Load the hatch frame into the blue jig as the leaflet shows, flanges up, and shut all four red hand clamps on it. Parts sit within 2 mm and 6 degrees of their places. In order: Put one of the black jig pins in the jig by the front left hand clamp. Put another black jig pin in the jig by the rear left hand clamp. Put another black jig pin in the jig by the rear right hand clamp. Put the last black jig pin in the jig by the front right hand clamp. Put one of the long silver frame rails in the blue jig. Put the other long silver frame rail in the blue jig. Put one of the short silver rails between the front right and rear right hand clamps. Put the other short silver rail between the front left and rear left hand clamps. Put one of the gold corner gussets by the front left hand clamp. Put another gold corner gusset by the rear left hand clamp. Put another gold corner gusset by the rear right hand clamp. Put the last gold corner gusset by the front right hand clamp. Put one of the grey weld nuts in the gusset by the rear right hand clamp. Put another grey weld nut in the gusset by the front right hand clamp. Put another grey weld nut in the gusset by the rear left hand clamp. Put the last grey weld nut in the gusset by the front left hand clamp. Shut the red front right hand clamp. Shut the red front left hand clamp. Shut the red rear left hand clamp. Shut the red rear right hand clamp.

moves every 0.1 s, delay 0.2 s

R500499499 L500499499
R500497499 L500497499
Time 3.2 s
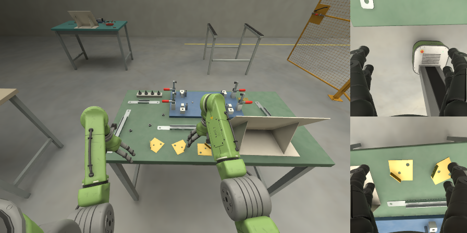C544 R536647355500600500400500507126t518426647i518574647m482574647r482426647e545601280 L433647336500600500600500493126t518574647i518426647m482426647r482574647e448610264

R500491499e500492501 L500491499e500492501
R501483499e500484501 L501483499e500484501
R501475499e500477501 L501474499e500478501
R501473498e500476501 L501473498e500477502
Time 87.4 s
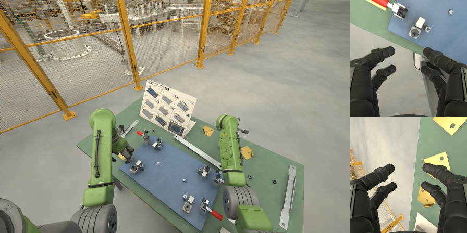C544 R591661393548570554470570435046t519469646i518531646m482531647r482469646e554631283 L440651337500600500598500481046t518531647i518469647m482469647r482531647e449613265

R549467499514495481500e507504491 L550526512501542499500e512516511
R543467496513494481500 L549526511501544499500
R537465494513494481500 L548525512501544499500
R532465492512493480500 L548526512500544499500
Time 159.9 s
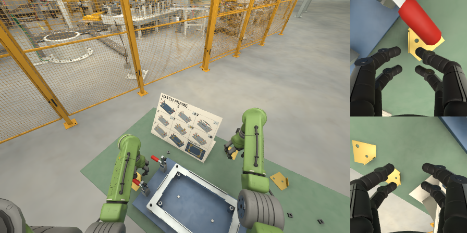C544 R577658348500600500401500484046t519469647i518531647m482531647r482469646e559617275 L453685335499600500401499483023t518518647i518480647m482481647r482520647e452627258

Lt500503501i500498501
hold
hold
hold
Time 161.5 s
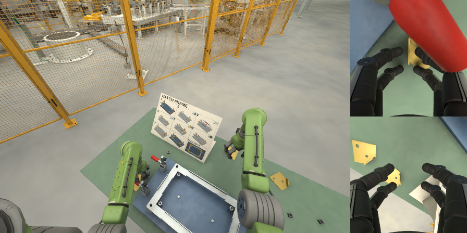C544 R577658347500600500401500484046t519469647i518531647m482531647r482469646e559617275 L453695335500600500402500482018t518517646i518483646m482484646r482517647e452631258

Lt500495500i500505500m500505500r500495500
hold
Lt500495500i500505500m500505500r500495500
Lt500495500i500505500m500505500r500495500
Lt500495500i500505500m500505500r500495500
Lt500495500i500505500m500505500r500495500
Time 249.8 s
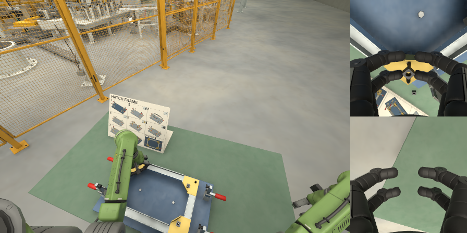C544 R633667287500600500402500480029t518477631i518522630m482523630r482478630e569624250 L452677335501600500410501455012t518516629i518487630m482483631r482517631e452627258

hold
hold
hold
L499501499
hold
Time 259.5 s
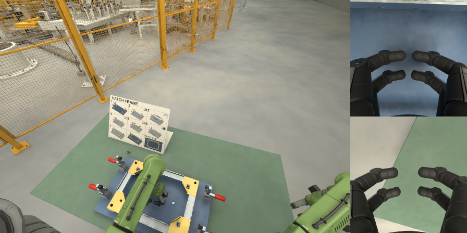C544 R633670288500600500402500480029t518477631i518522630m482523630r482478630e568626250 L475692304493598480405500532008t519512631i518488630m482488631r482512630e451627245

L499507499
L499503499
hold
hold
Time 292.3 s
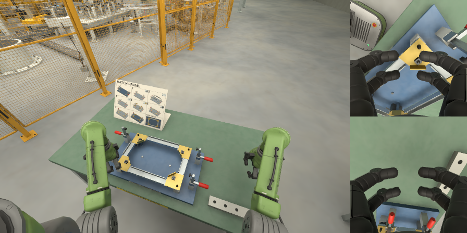C544 R594667330500600500492500400029t518477631i518522630m482523630r482478630e562626263 L424664336502600502459499591030t519523631i518477630m482478630r482522630e445625266

L487496487
L493497493
L497498496
R500499499 L499499498
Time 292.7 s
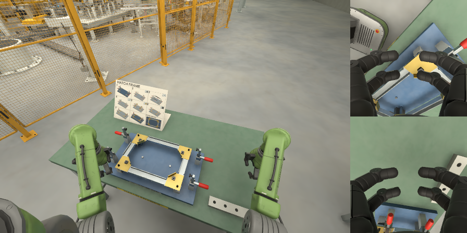C544 R594668330500600499494499400029t518477631i518522630m482523630r482478630e562628263 L418662330500600501459500591030t519523631i518477630m482478630r482522630e445623262

hold
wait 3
R499499499
hold
hold
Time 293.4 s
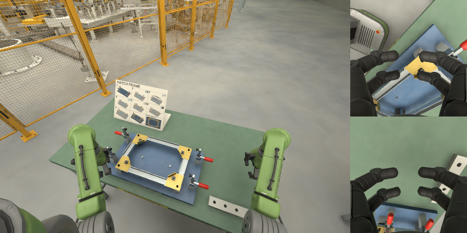C544 R594668330500600499494499400029t518477631i518522630m482523630r482478630e562628263 L417662330500600500459500591030t519523631i518477630m482478630r482522630e445623262

hold
B500502499
B499510495
B499520489
B499532482
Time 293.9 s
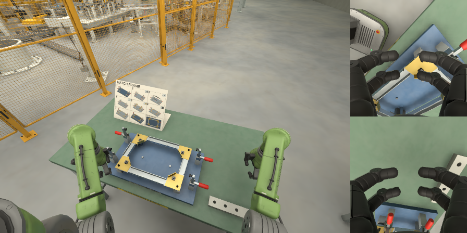C544 R594667330500600499494499400029t518477631i518522630m482523630r482478630e562627263 L417662330500600500459500591030t519523631i518477630m482478630r482522630e445623262

B499541477
B498550473
R496498500 B498556470
B498561467
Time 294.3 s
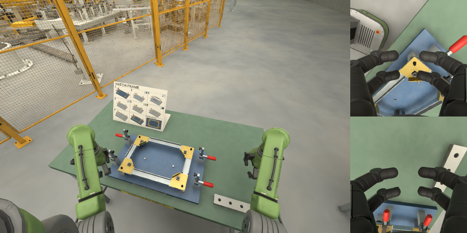C544 R592668330500600499494499400029t518477631i518522630m482523630r482478630e560627263 L416662330500600500459500591030t519523631i518477630m482478630r482522630e442623262

B499563466
B499563466
B499561466
B498557468
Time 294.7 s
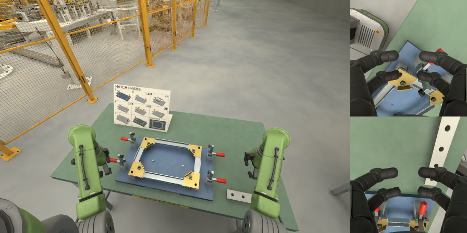C544 R594667330500600500494500400029t518477631i518522630m482523630r482478630e565627265 L417662330500600500459500591030t519523631i518477630m482478630r482522630e448623261

B498552472
B498545476
B499535481
B499524486
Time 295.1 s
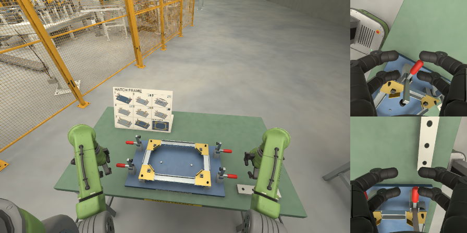C544 R594667330500600499494499400029t518477631i518522630m482523630r482478630e565627264 L417662330500600500459500591030t519523631i518477630m482478630r482522630e448623261

B500513493
hold
hold
hold
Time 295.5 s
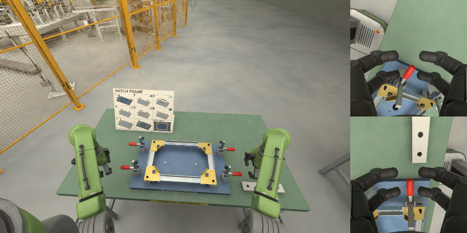C544 R595667330501600499494499400029t518477631i518522630m482523630r482478630e565628264 L418662330500600500459500591030t519523631i518477630m482478630r482522630e447623262

hold
hold
hold
hold
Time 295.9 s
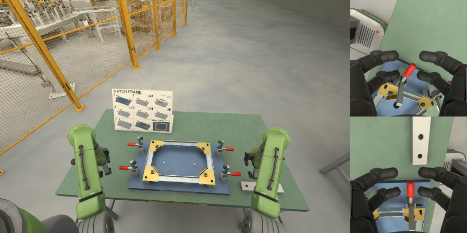C544 R593668330500600499494499400029t518477631i518522630m482523630r482478630e561627263 L417662330500600500459500591030t519523631i518477630m482478630r482522630e444623262

hold
hold
R502506498t500503500i500498500m500497500r500502500 L501504503500501500500t500496500i500503500m500502500r500498500
R503512497t500505500i500496500m500495500r500505500 L500510507500502500500t500494500i500505500m500505500r500496500e499501505
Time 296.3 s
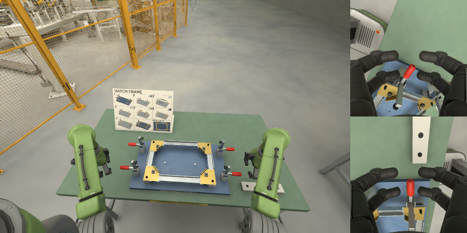C544 R594667330500600499494499400029t518477631i518522630m482523630r482478630e563627263 L417662330500600500459500591030t519523631i518477630m482478630r482522630e445623262

R503517497i500496501 L499514509500506500500r500495500
R503518498t500504500i500496501m500495500r500505500 L499515510500509500500t500497500i500505500m500505500r500496500
R502519498i500495500m500495500r500505500 L500515509501511500500t500498500i500505500m500505500r500496500
R501519497t500503500i500495500m500495500r500505500 L500515508501512500500t500498500i500505500m500505500r500496500
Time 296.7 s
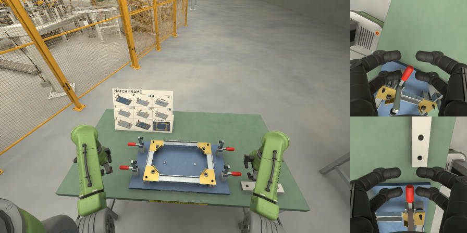C544 R595673329500600499494499400021t518482631i518519631m482518630r482482630e562630263 L417666333500600500465500594020t519517631i518482630m482482630r482518630e444623263

R500519497t500503500i500495500m500495500r500505500 L501514507501513500500t500497500i500505500m500505500r500496500
R499519498t500504500i500495500m500495500r500505500 L501514507500513500500t500496500i500505500m500505500r500496500
R497518499t500504500i500495500m500495500r500505500 L501514506500513501500i500505500m500505500r500496500
R495517499t500504500i500495500m500495500r500505500 L502515505501513500500t500496499i500505500m500505500r500496500
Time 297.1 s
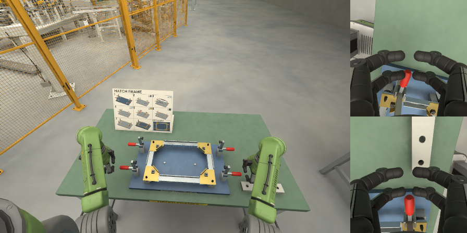C544 R595681329500600499494499400012t518486631i518513631m482512630r482488630e562633261 L417673336500600500481500598011t519514631i518487631m482488630r482514630e444627266

R490513499t500504500i500495500m500495500r500505500 L503516504501513500500t500496499i500505500m500505500r500495500
R485507500t500504500i500495500m500495500r500504500 L504517503501511500500t500496500i500505500m500504500r500495500
R481500500t500505500 L504518501500508500500t500496500r500495500
R482494500t500505500 L503518500500505500500t500496500r500496500
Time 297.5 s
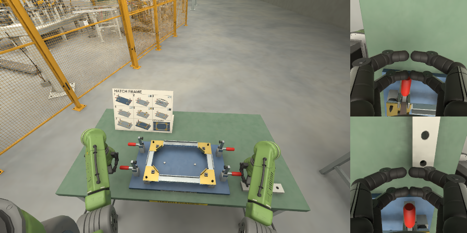C544 R592687329500600499494499400001t518491631i518507631m482507631r482493631e561636260 L418679339500600500500500600000t519509630i518493631m482494631r482509630e443630267

R487488500t500504497i500493496m500492496r500508496 L507515499t500499499i500503498m500503498r500497498
R493483499t500502497i500494497m500494497r500506497 L513511498501501500500t500498498i500505497m500505497r500496497
R496480499t500502498 L518504498
R497479499501500501500 L519498497t500498499m500505498r500496498
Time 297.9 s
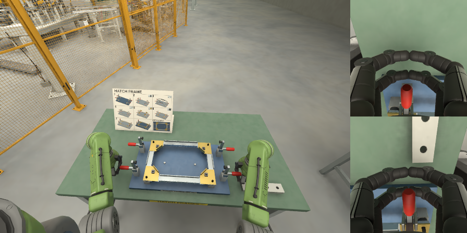C544 R586685329500600499494499400000t518494631i518506631m482506632r482494632e558636258 L420686339500600499506501600000t519508631i518494631m482494631r482507631e444633267

R495479499t500502499i500496498m500495497r500505497 L515490498
R493480500 L510485498i500504498
R490481500t500502498i500497498m500496497 L505481499500500500500r500497498
R488483500 L504479499
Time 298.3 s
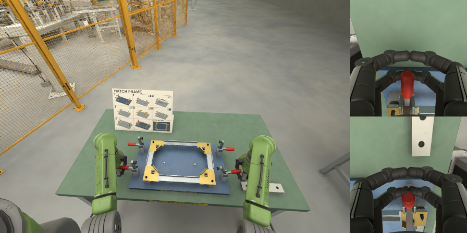C544 R584676329500600501494501400000t518493631i518505631m482506632r482494632e558633258 L427685339500600500506500600000t519508630i518495631m482494632r482507631e446633265

R487484500 L504478499t500499499m500504497
R486487500t500502499r500504497 L506479499
R485489500t500501499 L509480499i500503498
R485492500 L511481499
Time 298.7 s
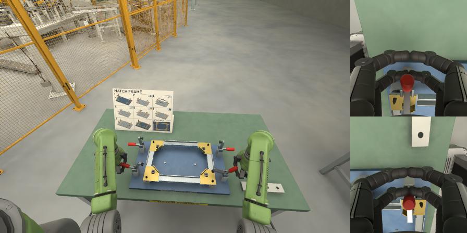C544 R580670329500600501494501400000t518493631i518505631m482506632r482494632e557630259 L429677339500600500506500600000t519508630i518495631m482494632r482507631e447630265

R488494499m500496497 L513483498
R491497499 L515486498
R496499499 L516489498
Ri500498498m500497498r500503498 L516491498
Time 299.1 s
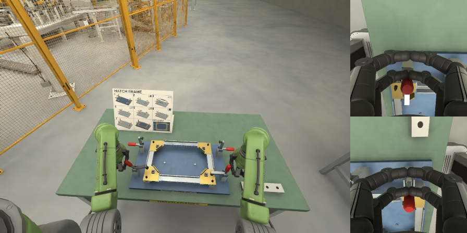C544 R575667330500600500494500400000t518492631i518505631m482506631r482494631e556628258 L433671339500600500506500600000t519508630i518495631m482494631r482507631e448627265

L513494499r500497498
R500499499 L509497498t500499499
R499499499 L505499498m500503498
Rm500497498 Lr500497498
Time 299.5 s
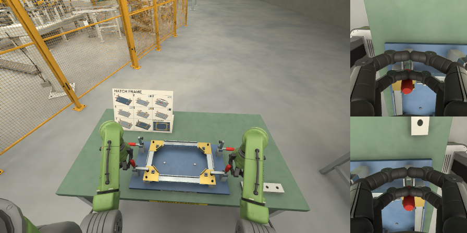C544 R574667330500600500494500400000t518492630i518505630m482506631r482494631e555627258 L439667338499600500506500600000t519508630i518495630m482495631r482507631e449625265

hold
Rr500503498
R502500499m500497498e500497501 L502499499
R508500498e502495502 L496499500r500498498
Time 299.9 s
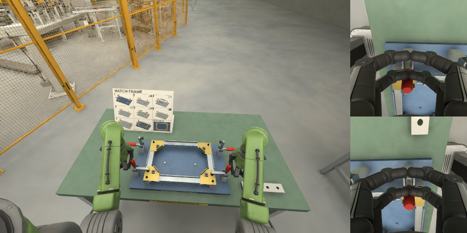C544 R574667330500600500494500400000t518492630i518505630m482506631r482494631e556627258 L440667338500600500506500600000t519508630i518496630m482495631r482507630e450625264

R515500499 L488499501i500502498
R520500506r500502498e507496511 L482499508
R522501516e510495519 L480499518m500502498
R526503530m500498498 L477501534i500502499
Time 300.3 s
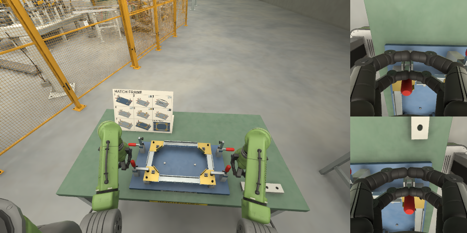C544 R578668330499600500494500400000t518492630i518505630m482506631r482494630e556627259 L436668339500600500506500600000t519508630i518495630m482495630r482508630e449625265

R530507542 L474504546
R532509550 L473508554
R531513552 L476514555
R525518547 L483520550
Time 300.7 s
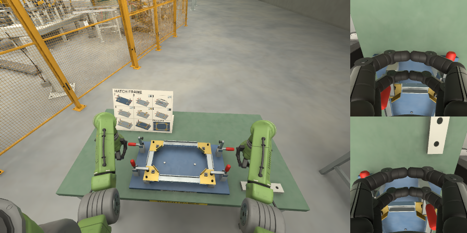C544 R589670344499600499494499400000t518492630i518505630m482506630r482494630e562624271 L427668354500600499506501600000t519508630i518495630m482495630r482508630e444623279

R517522540t500501499 L490525542
R506528527 L498529527
R498530516 L504531514
R489526506 L512526504
